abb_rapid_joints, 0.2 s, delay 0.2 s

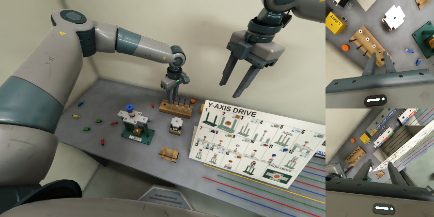R joints 111 41 -88 116 -69 97 -43, 505 -180 1107, 0 0 -100, -87 -50 0, 61. L joints 101 15 -113 92 -79 70 121, 617 31 891, 0 0 -100, -75 66 0, 26. Torso joints 677. Base. Head 9 50. Camera 132 10 1397, 63 10 -77, 15 -99 0
T_ROB_R: MoveAbsJ [111.0,40.9,-88.2,116.0,-69.1,96.8,-43.4], vmax, fine, tool0;
T_ROB_R: g_MoveTo 60.6;
T_ROB_L: MoveAbsJ [101.5,15.5,-113.4,91.9,-79.0,69.7,120.7], vmax, fine, tool0;
T_ROB_L: g_MoveTo 26.1;
Set_torso [676.8];
Set_base [0.0,0.0,0.0];
Set_head [8.7,50.0];

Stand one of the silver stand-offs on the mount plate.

T_ROB_R: MoveAbsJ [111.0,40.9,-88.2,115.9,-69.1,96.8,-43.4], vmax, fine, tool0;
T_ROB_L: MoveAbsJ [100.6,15.3,-113.8,91.8,-79.9,69.0,120.9], vmax, fine, tool0;
Set_head [8.7,49.8];
